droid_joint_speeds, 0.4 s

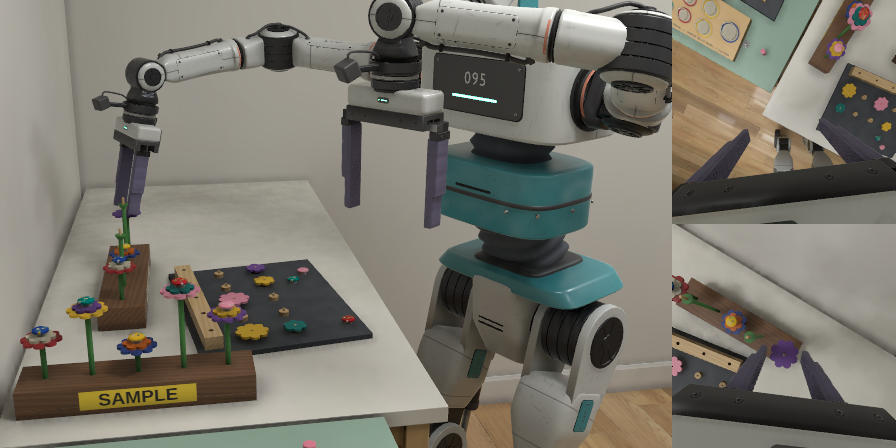R joints 104 66 -114 67 99 -70 5, 543 -547 141, 21 -2 -98, -10 -100 0, 63. L joints 113 33 -96 95 -71 95 -108, 460 138 281, 0 0 -100, 17 -99 0, 128. Torso joints 380. Camera 1198 937 602, -60 -74 -30, -78 62 1

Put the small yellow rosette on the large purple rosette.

[0.19, 0.44, 0.03, 1.00, -0.32, -0.15, 0.50, 0.53, 0.00, 0.00, 0.00, 0.00, 0.00, 0.00, 0.00, 0.00, 0.000]
